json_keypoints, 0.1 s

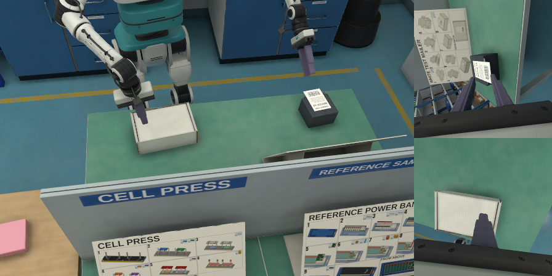R 614 -184 161, 1 14 -99, -9 -99 -14, 0. L 569 541 138, 81 -6 -58, -58 3 -82, 40. Base. Camera 1522 -310 1272, -55 23 -81, 35 94 3
{"right": {"points": [612.2, -201.7, 279.9, 614.9, -174.6, 162.6, 613.0, -194.3, 159.7]}, "left": {"points": [471.5, 548.8, 207.5, 551.9, 542.3, 113.7, 586.5, 540.5, 162.6]}, "base": [0.0, 0.0, 0.000]}

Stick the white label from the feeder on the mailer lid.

{"right": {"points": [612.3, -201.7, 279.7, 614.9, -174.7, 162.4, 613.0, -194.4, 159.6]}, "left": {"points": [471.9, 555.6, 197.0, 552.7, 549.4, 103.6, 587.0, 546.8, 152.6]}, "base": [0.0, -0.1, 0.000]}
